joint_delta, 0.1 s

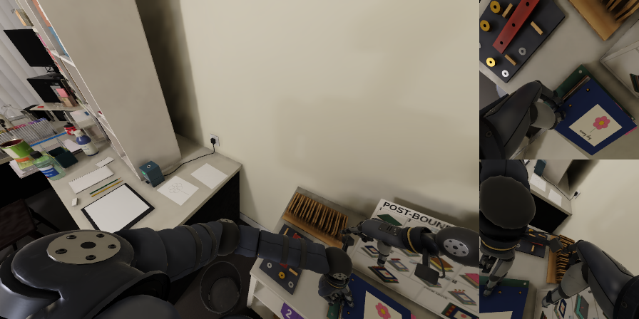R joints 95 57 -118 105 103 -31 -27, 501 -193 200, 0 0 -100, 44 90 0, 71, tips 15 -12 123, 16 104 124, 6 44 74, -10 40 66, -21 39 60. L joints 41 -4 -79 76 46 -73 149, 383 -213 58, -17 -80 -58, -18 -55 82, 0, tips 15 -40 124, 24 -54 125, 6 -52 126, -10 -43 56, -22 -42 51. Torso joints 798. Base. Camera 125 41 740, 67 37 -64, 48 -88 0

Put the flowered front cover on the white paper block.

R499500500499501500499478t500516500i500484497m500500500r500500500l500500500 L508495497484528499510500t500501500i500499500m500499500r500500500l500500500
